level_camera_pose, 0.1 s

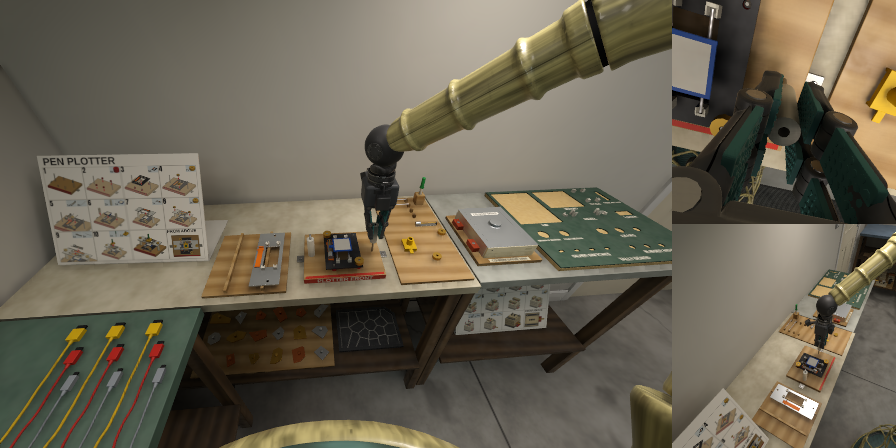R 105 445 532, 0 100 0, 100 0 8, 15. Base. Head -3 39. Camera 550, 0 63 78, 100 0 0
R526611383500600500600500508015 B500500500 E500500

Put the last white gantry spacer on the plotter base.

R526618383500600500600500508000
